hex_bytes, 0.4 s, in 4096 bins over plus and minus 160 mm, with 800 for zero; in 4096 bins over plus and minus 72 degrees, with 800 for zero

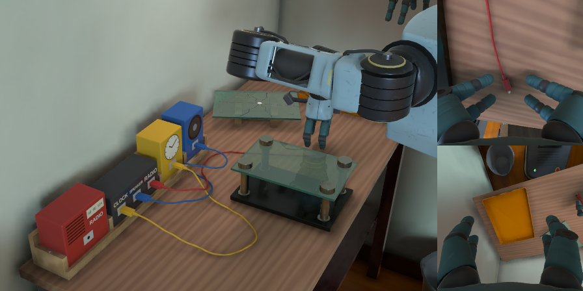R 510 521 1535, 0 100 0, -70 0 -71, 112, tips 19 -66 131, 19 66 131, -19 66 131, -19 -66 131. L 255 778 1284, 1 100 0, 28 0 96, 44, tips 19 29 114, 19 -30 116, -19 -31 116, -19 31 116. Base. Camera 1599, 0 52 85, 100 -1 0

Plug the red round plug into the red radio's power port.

80080080080080080000080080080080080080080080080080080080084B7A87FE7FB7FD7ACC2C8017AF7D580087D7CA8008837CD80077F7CB800800800
